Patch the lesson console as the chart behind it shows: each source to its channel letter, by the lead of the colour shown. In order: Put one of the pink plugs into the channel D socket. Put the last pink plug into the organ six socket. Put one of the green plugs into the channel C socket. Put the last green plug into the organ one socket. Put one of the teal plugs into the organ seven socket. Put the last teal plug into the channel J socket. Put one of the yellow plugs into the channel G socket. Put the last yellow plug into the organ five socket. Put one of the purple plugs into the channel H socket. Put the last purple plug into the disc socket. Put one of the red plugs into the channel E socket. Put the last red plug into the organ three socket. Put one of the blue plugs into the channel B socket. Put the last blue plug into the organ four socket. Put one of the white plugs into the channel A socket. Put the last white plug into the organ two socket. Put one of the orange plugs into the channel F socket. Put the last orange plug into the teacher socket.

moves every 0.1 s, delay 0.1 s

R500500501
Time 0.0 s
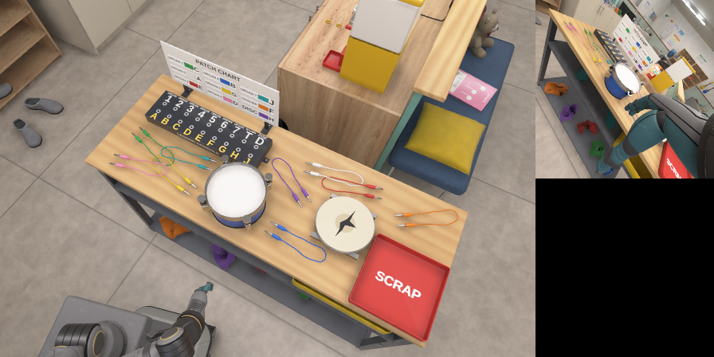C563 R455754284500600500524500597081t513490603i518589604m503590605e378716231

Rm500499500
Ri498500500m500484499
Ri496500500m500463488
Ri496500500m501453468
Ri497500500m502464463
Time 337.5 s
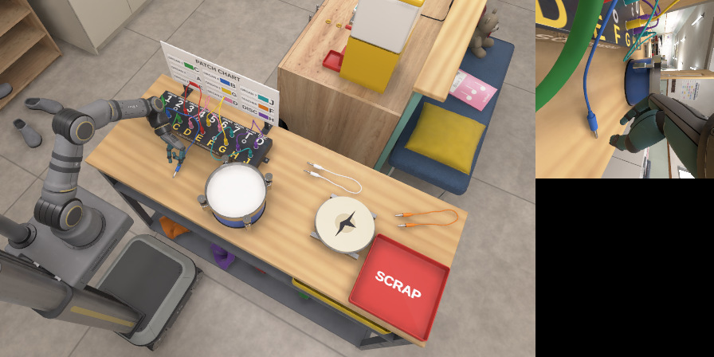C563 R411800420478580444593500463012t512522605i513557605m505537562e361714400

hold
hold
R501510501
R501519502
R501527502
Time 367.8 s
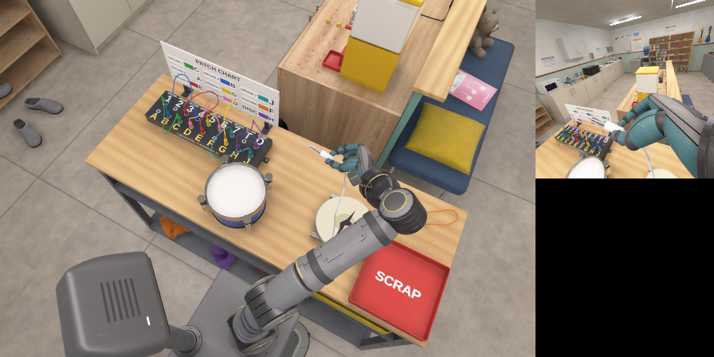C563 R534672349430561537546500589002t515529604i514549605m505538552e500691278

hold
hold
hold
hold
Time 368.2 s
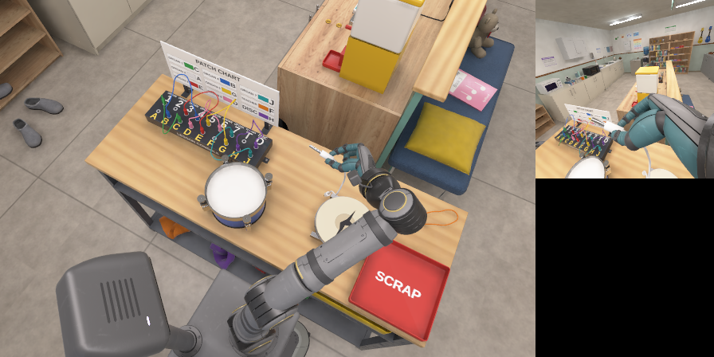C563 R534672349430561537546500589002t515529604i514549605m505538552e500691278

B500503500
B500510500
B500517500
B500524500
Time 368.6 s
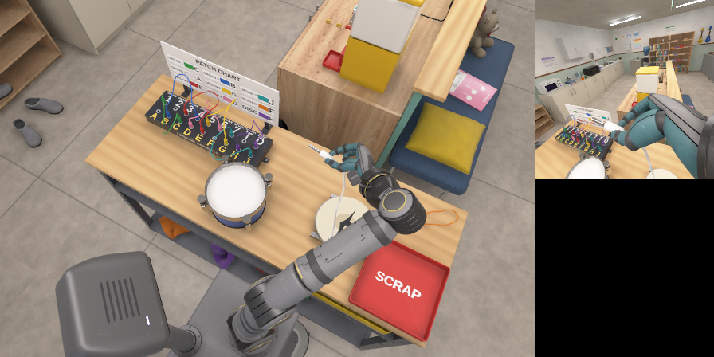C563 R533672350429561537546500589002t515529604i514549605m505538552e499691278

B500531500
B500537500
B500543500
B500549500
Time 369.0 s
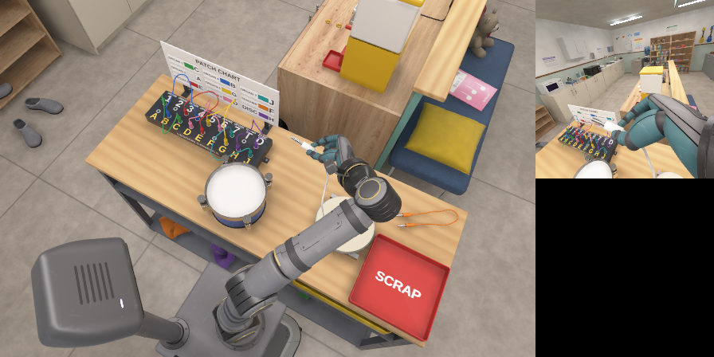C563 R522672356429561537546500589002t515529604i514549605m505538552e488691284

B499554500
B499559500
B500563500
B500567500
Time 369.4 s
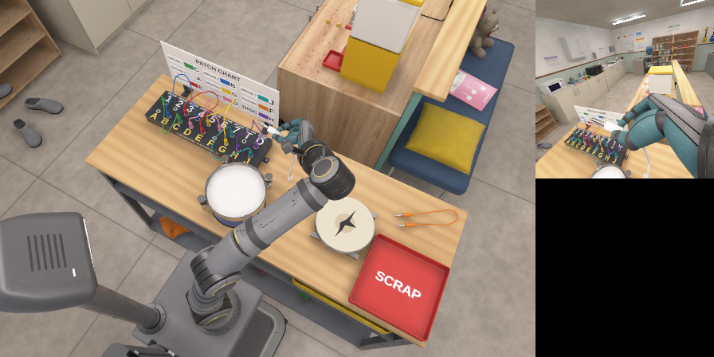C563 R502672367429561537546500589002t515529604i514549605m505538552e469691295

B500569500
Rt500511497i501490497 B500572500
B500574500
B499575499
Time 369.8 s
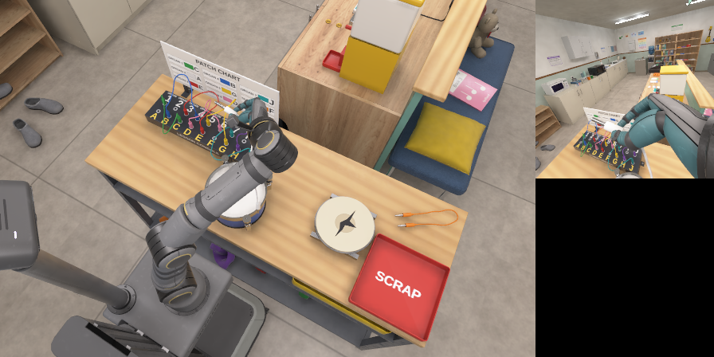C563 R477672381430561537546500589002t515529604i514549605m505538552e444691309

B499575499
B500574500
B500573500
B500572500
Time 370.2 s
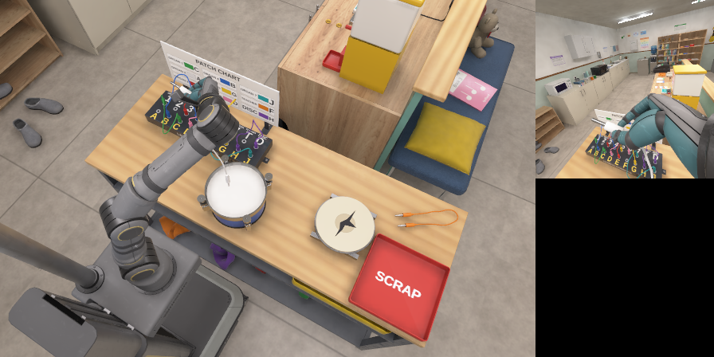C563 R449672396430561537547500589002t514529604i513550605m505538552e416691325

B499570500
B500567500
B500563500
B500559500
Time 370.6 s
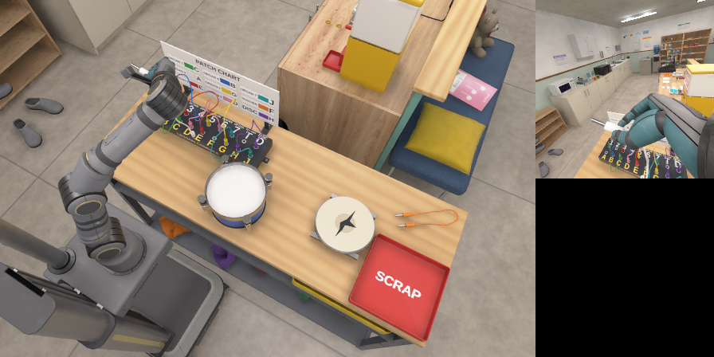C563 R423672411430561537547500589002t514529604i513550605m505538552e390691339

B499554500
B500548500
B500543500
B500537500
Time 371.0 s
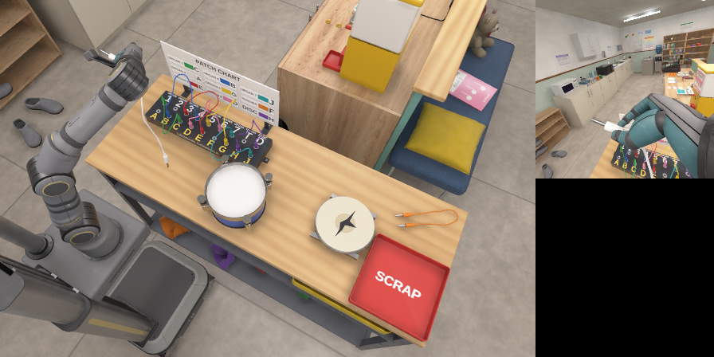C563 R403672423430561537547500589002t514529604i513550605m505538552e370691351

B500530500
B500523500
R503500499 B500517500
B500510500
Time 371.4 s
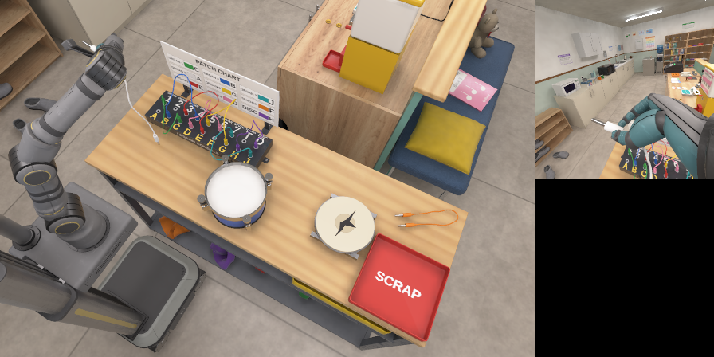C563 R391672429430561537547500589002t514529604i513550605m505538552e358691357

hold
Rt500509497i502489496
hold
hold
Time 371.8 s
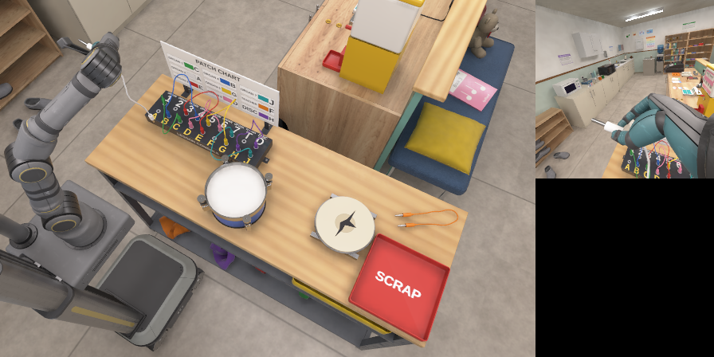C563 R389672430430561537547500588002t514529604i513550605m505538552e356691358

hold
hold
hold
hold
